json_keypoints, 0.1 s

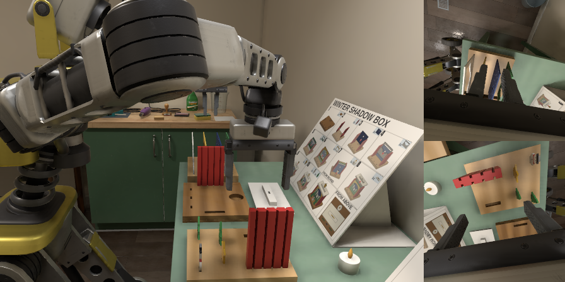R 431 -191 163, 0 0 -100, -100 7 0, 99. L 415 362 191, 0 0 -100, 100 -7 0, 26. Base. Camera 260 -723 409, 14 95 -29, 99 -14 2
{"right": {"points": [430.7, -191.7, 283.2, 490.4, -195.1, 163.3, 371.3, -187.1, 163.2]}, "left": {"points": [415.0, 361.2, 311.0, 438.4, 360.1, 191.0, 392.5, 363.3, 190.9]}, "base": [0.0, 0.0, 0.000]}

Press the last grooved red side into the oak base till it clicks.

{"right": {"points": [436.6, -233.4, 282.2, 496.2, -237.5, 162.3, 377.1, -229.3, 162.2]}, "left": {"points": [415.1, 361.1, 310.9, 438.4, 360.1, 190.9, 392.5, 363.3, 190.8]}}
